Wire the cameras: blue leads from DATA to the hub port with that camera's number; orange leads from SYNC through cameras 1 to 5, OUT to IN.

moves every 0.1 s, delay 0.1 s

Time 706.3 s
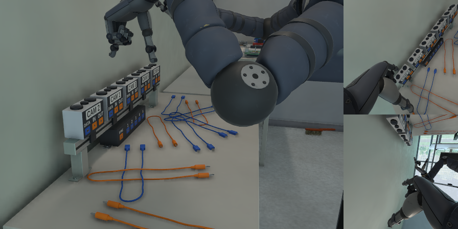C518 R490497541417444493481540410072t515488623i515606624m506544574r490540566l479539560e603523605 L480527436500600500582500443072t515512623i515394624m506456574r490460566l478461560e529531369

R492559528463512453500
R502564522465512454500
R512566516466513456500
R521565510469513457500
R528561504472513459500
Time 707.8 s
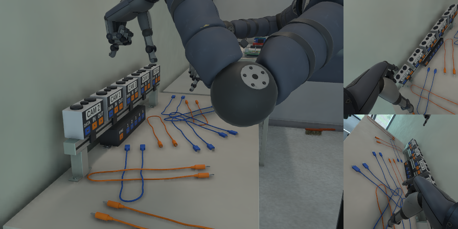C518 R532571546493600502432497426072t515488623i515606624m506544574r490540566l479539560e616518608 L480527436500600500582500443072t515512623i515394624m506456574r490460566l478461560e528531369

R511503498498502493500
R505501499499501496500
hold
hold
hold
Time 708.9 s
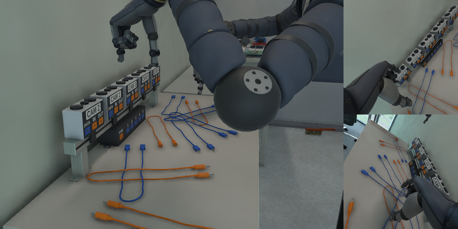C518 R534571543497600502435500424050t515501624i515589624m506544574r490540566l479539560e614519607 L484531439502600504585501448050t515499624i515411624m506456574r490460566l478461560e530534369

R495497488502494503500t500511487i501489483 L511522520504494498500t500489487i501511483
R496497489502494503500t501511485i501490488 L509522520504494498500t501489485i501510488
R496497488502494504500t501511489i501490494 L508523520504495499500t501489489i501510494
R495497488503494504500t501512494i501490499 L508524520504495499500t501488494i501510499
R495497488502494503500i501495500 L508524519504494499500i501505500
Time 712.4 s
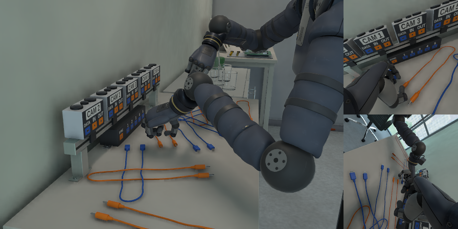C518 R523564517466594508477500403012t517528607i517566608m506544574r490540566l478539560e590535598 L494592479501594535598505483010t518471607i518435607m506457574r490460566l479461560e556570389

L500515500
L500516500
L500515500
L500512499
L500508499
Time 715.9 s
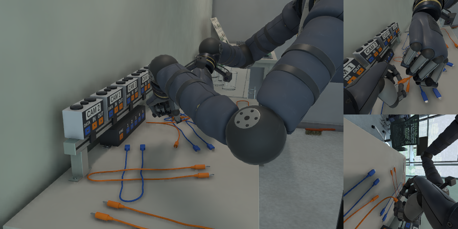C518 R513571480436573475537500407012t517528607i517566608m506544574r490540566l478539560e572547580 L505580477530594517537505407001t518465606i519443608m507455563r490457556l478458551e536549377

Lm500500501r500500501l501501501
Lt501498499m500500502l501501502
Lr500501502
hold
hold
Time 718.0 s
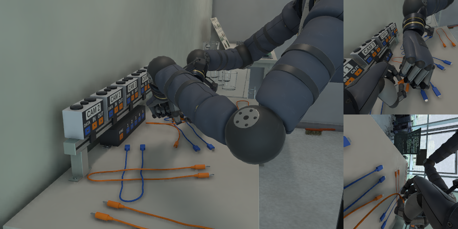C518 R509579479439571464551500414004t518533605i518561607m506543573r490540566l479539559e571548579 L505580477530594517537505407002t518465606i518443608m507455565r490458558l479459553e536550377

hold
Rt500503500i500497500
Rt500502499i500498499m500500499r500500499l500500499
Rt500503500i500497500m500501500
Rt500501499i500498499m500500499
R499500500t500501500i500499500m500500501
Ri500498499m500499500
Ri500500501m500500501l500500501
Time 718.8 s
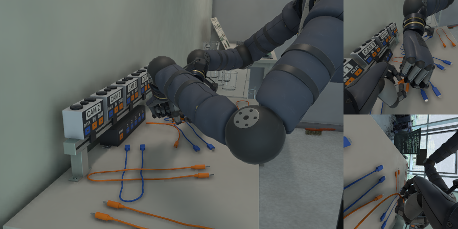C518 R509579479439571464551500414003t518534606i518560607m506543574r490540566l479539559e571548579 L505580477530594517537505407002t518465606i518443608m507455565r490458558l479459553e536550377

Rt500501500i500498500m500500499l501500500
R499499499t500503500i500497500m500501500
Rt500504500i501495500
R499500500i501495500m500500501
Rt500502500i501495500
Rt500498500i500499499
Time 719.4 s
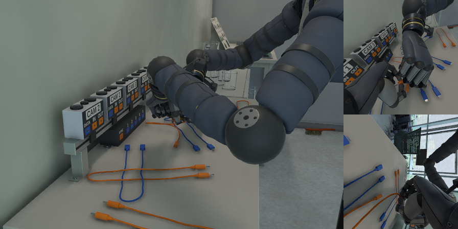C518 R509579479439571464551500414000t518537606i519556609m506544574r490540566l479539559e570548578 L505580477530594517537506407002t518465606i518442608m507455565r490458558l479459553e536550377

R500500500t500501498i500497497m500500498r500500499l500500499
Rt500502498i500497497m500500497r500500497l500500497
Rm500500497
Rt501503499i501496499m500500497r500500497l501500497
Rm500500497r500500497
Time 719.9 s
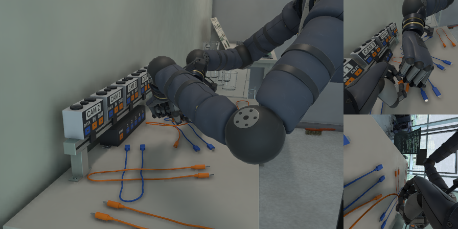C518 R509579479439571464551500414000t518537605i519554607m507544571r490540563l479539556e570548578 L505580477530594517537505407002t518465606i518442608m507455565r490458558l479459553e536550377

Rm500500497l500500498
Rt500503499i500497499m500500497r500500497l500500498 Lt500497499i501504498m500500501
Ri500497499m500500497l500500498
Rt500503499m500500497r500501497l500501498
Rm500500497
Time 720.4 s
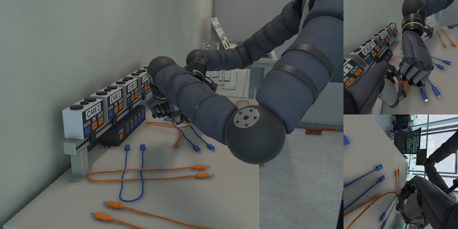C518 R509579479439571464551500414000t518539605i519551607m507544566r490540559l479540553e570548578 L505580477530594517537505407001t518465606i519443608m507455566r490458558l479459553e536550377

Rt500504499l500501499 Lt500499500i500502499
Rm500501498r499501499l500501499 Lt501500500i499500500
R500500500t500503499l500501499 Lt500502500i500498500
Rt500501500i500498500m500501500r500502500l500501500 Lt500503501i500497500
Rm500500503r500501502l501500502 Lt500504500i500495500
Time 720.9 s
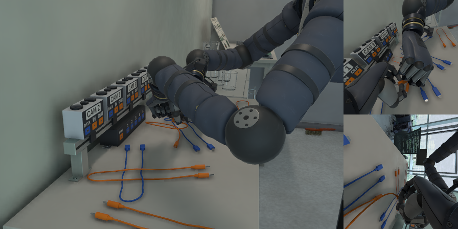C518 R509579479439571464551500414000t518540606i519551607m507545563r490541557l478541551e570548578 L505580477530594517537505407003t518466606i518442608m507455566r490458558l479459553e536550377

Rr500500502l501499502 Lt499508500i499490500m500501504r500500502l500501502
Rm500499503r500499502l501499502 Li499492499m500501505r500500504
Rt500502499 Lm500500506l501503503
Rm500500502r500500501 Lt500497500i500503500m500500505r500501506l500501505
R502496504500501500500t500499499i500501499m500500502r500500502l500500502 L500498499500495500500t500498499i500503499r500501504
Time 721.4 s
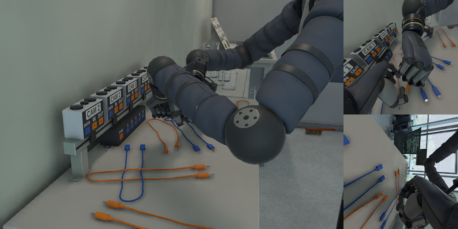C518 R509579479439571464551500414000t518539606i519551608m507544567r490541559l479541554e570548578 L505580477530594517537505407016t517474606i517432608m507456572r490459562l479461556e536550377

R504492510500502500500t500494501i499508500m500499503r500499504l500500503 L499495498500488500500t500499500i500501500
R507489519500502500500t500490501i498513500m500498504r500499505l500500503 L498495495500479500500t500500499i500501500
R510488526501503499500t500490501i498512500m500499504r500499504 L497496493500472500500t500497499i501504499m500500498r500500499l501500499
R512487529501503499500t500494501l500500502 L496498491500469500500t500499500i500500501m499500500r500501500l501500501
R512487530500503499500t500498500m499502503 L496500491500468500500t500498500i500502499l501500500
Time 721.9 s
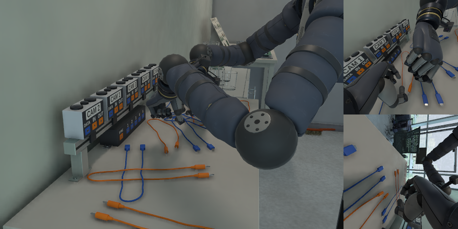C518 R512575488438572467547500412009t517529607i518564608m507542572r490540565l479541557e577543587 L504578475522594526566505425010t518471605i518436607m507456573r490459565l479461559e543551372

R512489531500503499500i500501500r500500501l500499501 L495504491500468500500t500500501i500500501m500500501r500500501l500500501
R511489531500504499500m500501501 L495506492500468500500t500499500i500502499
R511489530500504499500 L496510492500468500500i500500501
R511489530500503500500l500499501 L496514492499469500500
R511490530501503500500 L496519493499472500500i500499500
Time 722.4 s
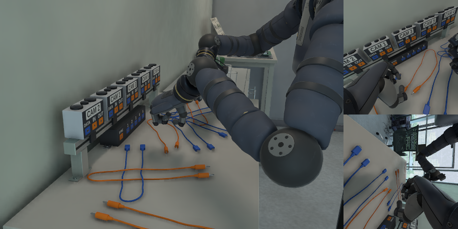C518 R518568504437572471542499409012t517528607i517566608m506544574r490540566l478540559e590535598 L501581470504594535596506474008t517470606i518437608m506457574r490460566l479461560e554562376

R510491528501503499500 L497523495499475500500t500501501
R508493522500503499500 L499524497500481500500
R506495515500503499500 L500520499500489500500
R503497508 L500512499499495500500
hold
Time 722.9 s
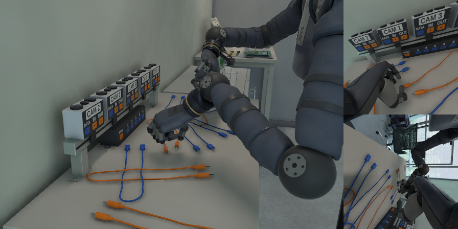C518 R522564516437573475537500407012t517528607i517566608m506544574r490540566l478539560e599529603 L499592468492594534600505508009t517470607i518436607m506456574r490460566l479461560e562569383

hold
hold
hold
hold
L500505501
L500510501
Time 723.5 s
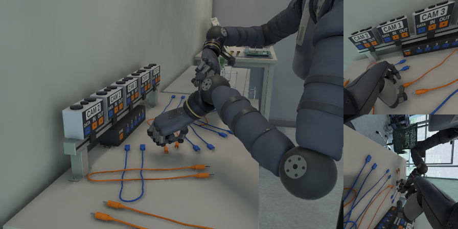C518 R522564517437573475537500407012t517528607i517566608m506544574r490540566l478539560e599529603 L499593468492594533599505508009t517470607i518436607m506456574r490460566l479461560e563570383

L500516500
L500518500
L501516500
L501511500
L500505500
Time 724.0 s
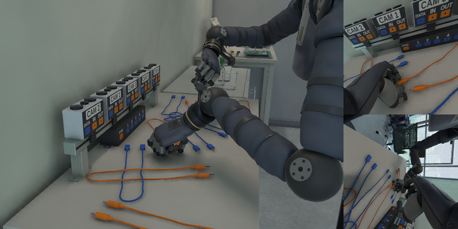C518 R522564516437573475537500407012t517528607i517566608m506544574r490540566l478539560e599529603 L499600469492594534600505508009t517470606i518436607m506456574r490460566l479461560e566571383

hold
hold
Lt500496501i500504501
hold
Li501505500
Lt500498500i501506499
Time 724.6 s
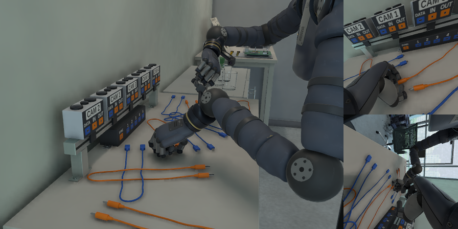C518 R522564516437573475537500407012t517528607i517566608m506544574r490540566l478539560e599529603 L499601469492594534600505508003t518466606i518440608m506456574r490460566l479461560e566571383

Lt499499500i500506499
Lt499503500i500501499
Lt499500499i500502498m500500499r500500499l500500499
L500502499t500496498i501504497m500500497r500500497l500500497
Lt500495498i501505497l501500497
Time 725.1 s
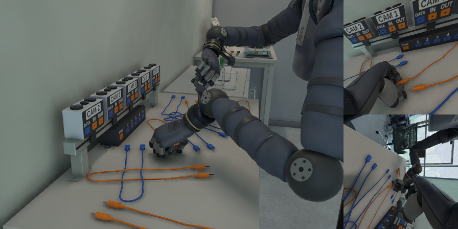C518 R522564517437573475537500407012t517528607i517566608m506544574r490540566l478539560e599529603 L499601469492594534600505508001t518466605i519443607m506456573r491460565l479461559e566571384

Lm500500497r500500497
Lt500495499i501506498m500500497r500500497l501499498
Lm500500497l500500498
Lm500500497r499500497l500500498
R499500499 L500500499t500495498m500500497l500500498
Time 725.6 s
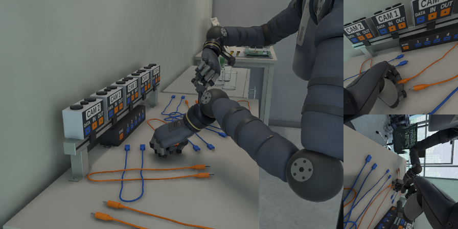C518 R522564517437573475537500407012t517528607i517566608m506544574r490540566l478539560e599529603 L499601469492594534599505508000t518465605i519444607m507456568r490460561l479460555e566571383

R498501494 L500491500500503500500m500500497r500500497l500499498
R497503487 L500480501500507500500
R495504479 L500469502500514500500t500497499i501504498m500499497r500499498l500499498e479485485
R493505473 L502465504500521500500t500499500i501502499m500499498e472478480
R492506470 L503467506500527500500t500498499m500499500r499498500
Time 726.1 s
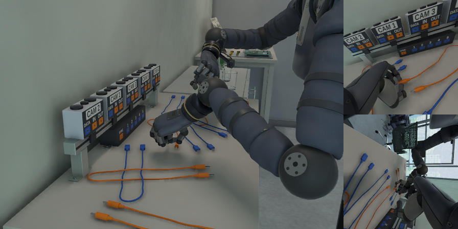C518 R520566508437573475537500407012t517528607i517566608m506544574r490540566l478539560e593533599 L500590470498594534599506489001t518465606i519443608m507455563r490459557l478459552e558565378

R493506470 L503473507500530500500t500497498i500504498m500500501r500498500
R493506471 L504479508501532500500t500496498r500498499
R493506471 L505484509501533499500i500505497m500500499l500499500
R493506471 L504489510500534499500t500495498i501506497
R493506471 L504492510500534500500t500494498
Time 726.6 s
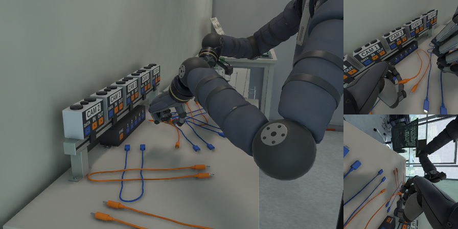C518 R516569492437573475537500407012t517528607i517566608m506544574r490540566l478539560e581542590 L503579474518594529577505436001t518465606i519444608m507455563r490457557l478458551e543551371

R493506472 L504497509501533500500l500500499
R494505474 L504501508501531499500t501493497i501507497
R496503481 L503504506501524499500r500500499
R497502487 L501505503500515500500t501494497i501506497
R499502494 L501503501500507500500t501496498i501504498
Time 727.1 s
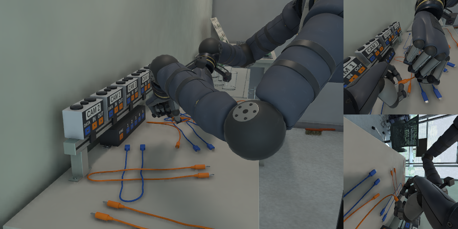C518 R513572481437573475537500407012t517528607i517566608m506544574r490540566l478539560e573547581 L505580477529594518539505408001t518465606i519444608m507455563r490457556l478458551e535547375

L501501501t500497499i500503499m500500501r500500501l501500501
Lm500500502r500501502l501501502
R500499500 L500500500
Li501504498m500500502
hold
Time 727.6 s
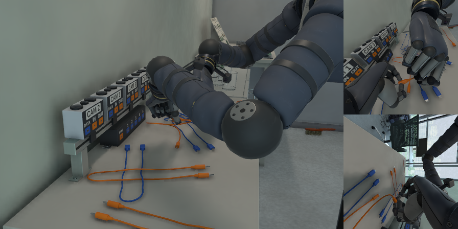C518 R513572480437573475537500407012t517528607i517566608m506544574r490540566l478539560e573547580 L505580477530594517537505407001t518465606i518443609m507455565r490458558l478459552e534547376

R499502500500500501500
R497507499
R495512497499501502500
R493516496499501503500
R493516496499501503500t500502499i500499499
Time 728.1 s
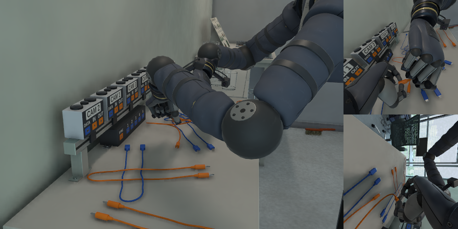C518 R511576479434571475536500407012t517528607i517566608m506544574r490540566l478539560e574550579 L505580477530594517537505407001t518465606i519444609m507455566r490458558l478459552e534547376

R495512497499501503500t500504498i500496498m500500498r500500498l501501498
R498507499t500501499i500499500m499500500r500500499l501500500
Rt500502499i500498500m500500499r500500499l500500499
Rt500503499i500497499m500500497r500500497l500500497
R500500500t500500501i500499501m500500501r500500501l500500501
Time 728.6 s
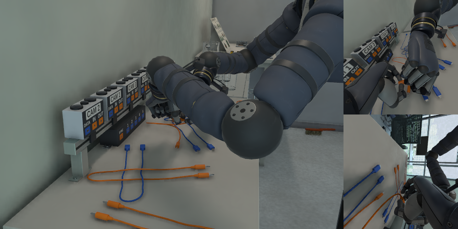C518 R510580478432569475535500406006t517532605i518563607m506544572r490540564l479539558e575552578 L505580477530594517537505407001t518465606i519444609m507455566r490458558l478459552e534547376

Rt500500501i500499500m500500502r500500501l500500501
Rt500499501i500501501r500500502l500500502
Rt500502499i500498499m500500499r500501500l501500500
R499500499t500502500i500497500m500500501r500500501l500500501
Ri500499500m500500501r499500500
Rt500501501i500498501
